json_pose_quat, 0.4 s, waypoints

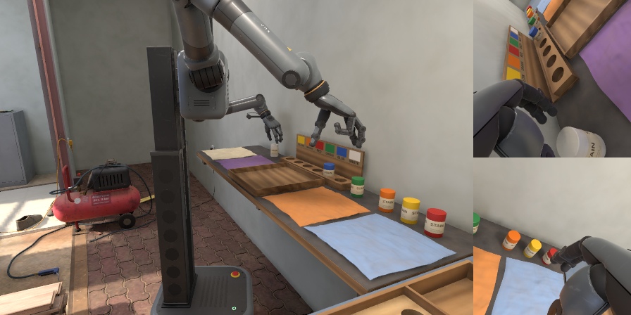R 442 -416 1056, 0 0 -100, 100 0 0, 96, tips 17 -13 122, 29 106 123, 6 107 125, -13 40 67. L 370 441 900, 24 12 -96, -48 87 -1, 64, tips 17 -6 124, 27 -87 125, 6 -87 125, -13 -40 67. Base. Camera 190 -1204 1218, -2 97 -25, 100 2 -1
{"right": {"position": [0.442, -0.416, 1.056], "rotation": [0.000, -0.707, -0.707, -0.001], "gripper": 0.096, "thumb": [0.017, -0.013, 0.122], "index": [0.029, 0.106, 0.123], "middle": [0.006, 0.107, 0.125], "ring": [-0.013, 0.040, 0.067]}, "left": {"position": [0.370, 0.441, 0.900], "rotation": [0.131, -0.248, 0.959, 0.031], "gripper": 0.064, "thumb": [0.017, -0.006, 0.124], "index": [0.027, -0.087, 0.125], "middle": [0.006, -0.087, 0.125], "ring": [-0.013, -0.040, 0.067]}, "base": [0.000, 0.000, 0.000]}

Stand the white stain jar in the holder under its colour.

{"left": {"position": [0.372, 0.444, 0.863], "rotation": [0.129, -0.251, 0.959, 0.036], "gripper": 0.065}}
